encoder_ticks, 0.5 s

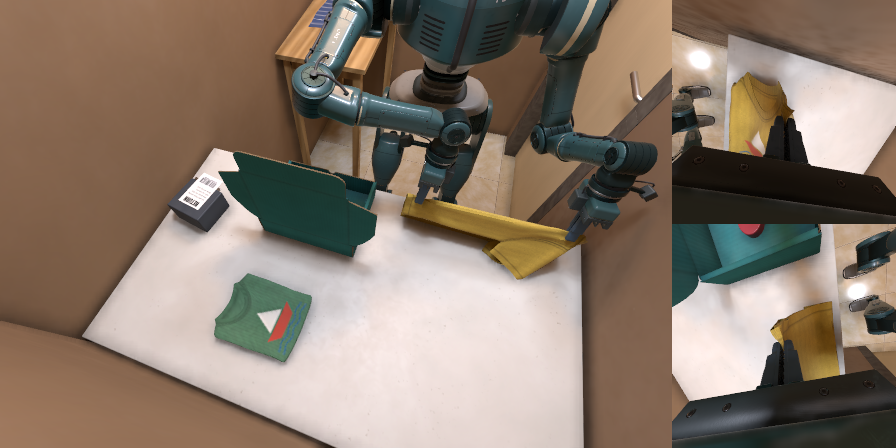R joints 82 13 -101 108 -113 89 14, 385 -11 143, 22 -13 -97, -97 9 -24, 3. L joints 8 15 15 120 18 -114 80, 412 347 139, 30 1 -95, 95 -9 30, 4. Torso joints 470. Base. Camera 878 -81 832, -47 -16 -87, -24 97 -4
2982,2195,896,3275,758,3064,2209,3,2144,2224,2215,3416,2258,755,2954,4,470,0,0,2048

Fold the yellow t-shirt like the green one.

3007,2167,901,3377,745,3133,2327,0,2042,2276,2272,3547,2363,783,3012,0,469,0,0,2048
